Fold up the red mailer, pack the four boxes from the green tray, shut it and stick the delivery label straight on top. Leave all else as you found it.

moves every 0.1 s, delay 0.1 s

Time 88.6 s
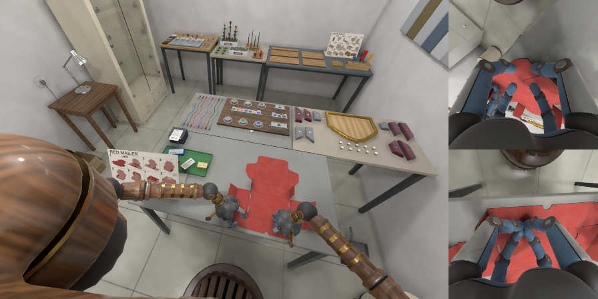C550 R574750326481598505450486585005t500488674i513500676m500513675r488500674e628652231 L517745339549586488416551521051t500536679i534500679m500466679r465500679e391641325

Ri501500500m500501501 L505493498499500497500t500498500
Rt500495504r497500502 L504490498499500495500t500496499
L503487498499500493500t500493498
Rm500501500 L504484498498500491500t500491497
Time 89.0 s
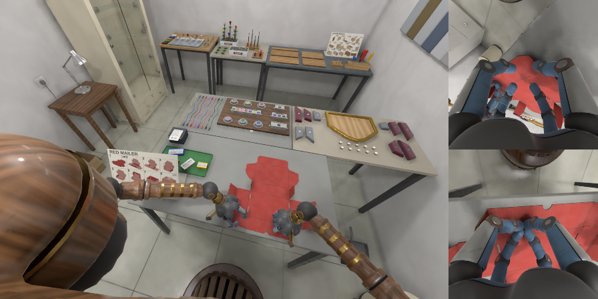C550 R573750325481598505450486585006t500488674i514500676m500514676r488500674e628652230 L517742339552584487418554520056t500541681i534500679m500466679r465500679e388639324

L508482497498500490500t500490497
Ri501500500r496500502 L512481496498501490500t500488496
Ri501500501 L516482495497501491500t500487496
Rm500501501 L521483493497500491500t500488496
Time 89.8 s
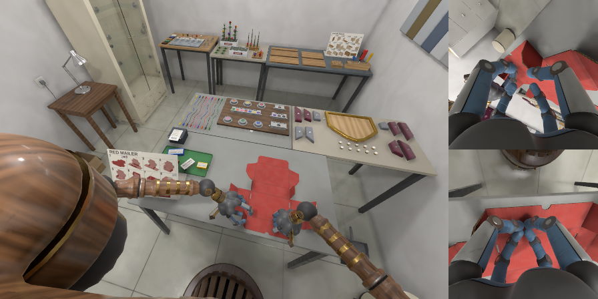C550 R573750326481598505450486585008t500489674i515500677m500516677r487501674e627652231 L528728336569570483432571517039t500524674i534500679m500466679r465500679e388638325

Rt500493504 L526500492499500497500t500510505
Rm500501500r495499503 L527503491500500498500t500511505
Ri501500501 L525510492500500500500t500512505
Rt500494504r496500503 L523516493500500502500t500512504
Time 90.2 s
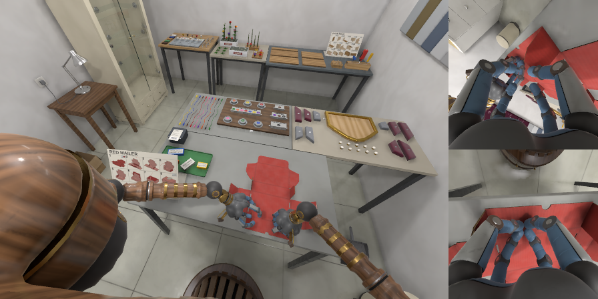C550 R573750326481598505450486585008t500488674i516500677m500516677r487500675e627652231 L540728333572567482435574516043t500528677i534500679m500466679r465500679e396645324

Ri499500499m500499499r497500502 L521519494501500504500t500510503
Rt500495503 L518520494502500505500
L514520495502499505500t500502501
Ri499500500m500498500r498500502 L511518497501499504500
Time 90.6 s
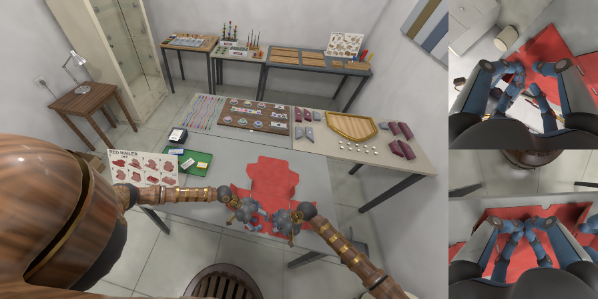C550 R573750326481598505450486585008t500488674i515500676m500516676r487500675e627652230 L548736331568571482431570518054t500540681i534500679m500466679r465500679e404650323

Rt500496503i498500499m500497499r499500501 L507513498501500502500t500498499
Ri497500499m500497499r500499501 L501506499t500498499
Rr499499501 L492489501500500498500t500501500
Ri499500499 L481471504499500495500e473486501
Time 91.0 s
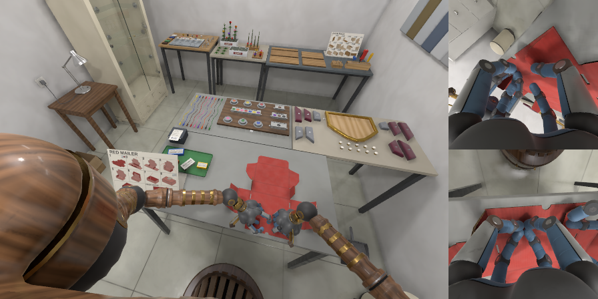C550 R573750326481598505450486585006t500489673i514500676m500514676r488501674e627652230 L550741330565574483428567518050t500536679i534500679m500466679r465500679e407652323

Ri500499500m499500500r498499502 L471463506
Rr497499502 L465464508499500498500t500499500
Rt500495503i501500500m500501500 L467471507
Ri501500500 L473479506
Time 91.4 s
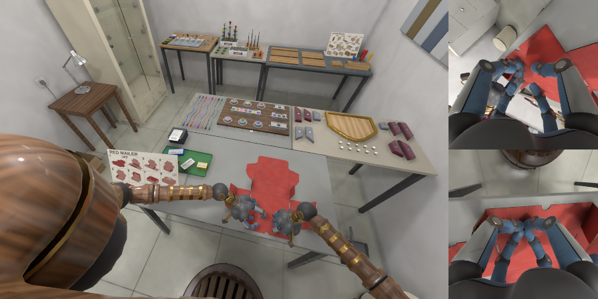C550 R573750326481598505450486585006t500489674i514500676m500514676r488501674e627652230 L538726334568571484431570517051t500536679i534500679m500466679r465500679e392642323

L482487503t500499500
Ri499500500m500499500r498499502 L490493501
Rt500496503i498500499m500498499r499499501 L496497500
Rt500497503i497500499m500497499
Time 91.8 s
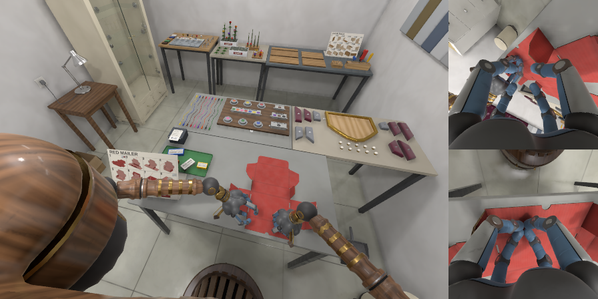C550 R573750325481598505450486585007t500488673i514500676m500514676r488501674e627652230 L531721335569571483431571517050t500535679i534500679m500466679r465500679e387638324

hold
Rt500496503m500499499
R497505499t500495503i500499500m499500500r498499502 L500500501500499500500t500502500i502500500m500498500r498500500
R497500499t500494504i501500501m500501501r497499503 L504499511496494499500t500507500i508500500m500492500r493500500
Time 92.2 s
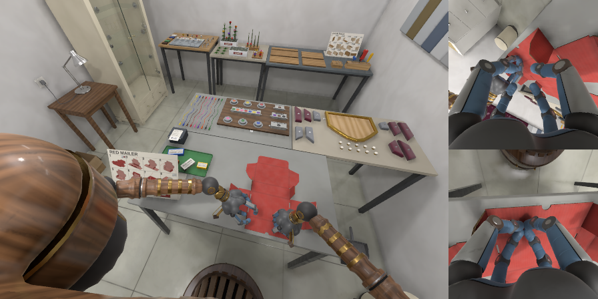C550 R573750325481598505450486585005t500489674i513500676m500514676r488501674e627652230 L531722335569571483431571517050t500535679i534500679m500465679r465500679e387638324

R497493500m500501501 L510499523491488499500t500513500i513500500m500487500r487500500
R498488505i502500501m500501501r497500502 L512499529489486499500t500512500i513500500m500487500r487500500
R500485511t500496502i505500502m500505502r495500502 L512499530489485499500
R500490516i505500502m500505502 L513499530490484499500
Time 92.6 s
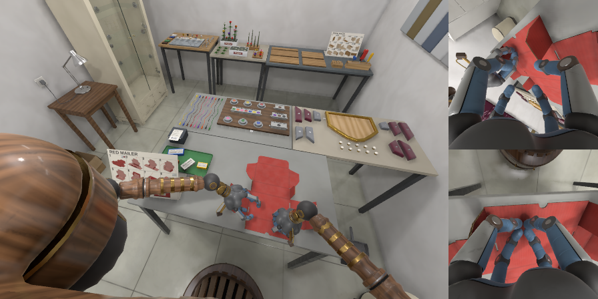C550 R573747326480598505450485585012t500483677i514500677m500515677r485500677e628651231 L535721344572568485431572499072t500547679i545500679m500454679r454500679e390641323

R499496516 L511500524492487499500
R499499508 L505500512496493499500
R499500501
hold
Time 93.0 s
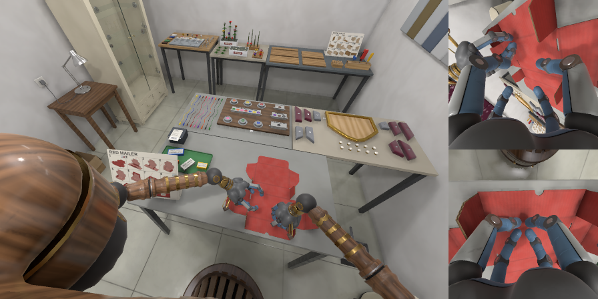C550 R572745332480598505450486585019t500481679i519500678m500519679r481500678e627651235 L539721354575566490434572478079t500549679i549500679m500450679r450500679e394645321

L500499498500500500500
R500499503 L502499504498498500500
R500499509 L505500512496494500500
R500500512 L507500517494491500500
